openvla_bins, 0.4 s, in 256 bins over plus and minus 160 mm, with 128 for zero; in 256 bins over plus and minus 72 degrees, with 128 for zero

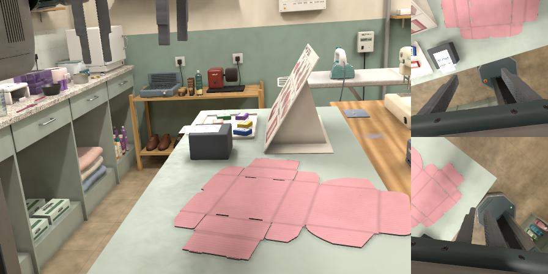R -175 -132 679, 7 95 29, -95 16 -27, 20. L -73 -230 977, 1 95 31, -31 30 -90, 100. Base. Camera 406, -7 -95 -29

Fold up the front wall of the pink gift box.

129 127 131 128 128 128 40 129 128 131 128 128 128 199 128 128 128
